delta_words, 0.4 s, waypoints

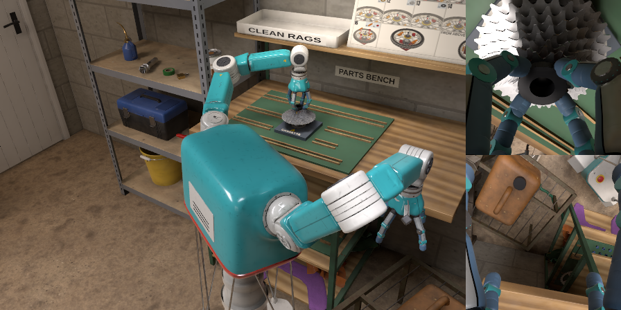R 378 822 851, 0 100 0, -44 0 90, 126, tips 0 -73 123, 72 0 123, 0 72 123, -72 0 123. L 208 843 1619, 0 100 0, 58 0 82, 32, tips 0 21 123, 23 0 122, 0 -24 123, -23 0 123. Base. Camera 1824, -4 55 83, 100 7 0

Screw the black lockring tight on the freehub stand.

R left 1 tipaway 0i500500500r500500500 L left 1 up 1 cw 51 close 15t500475485i467500479m500535478r534500478 B500500500
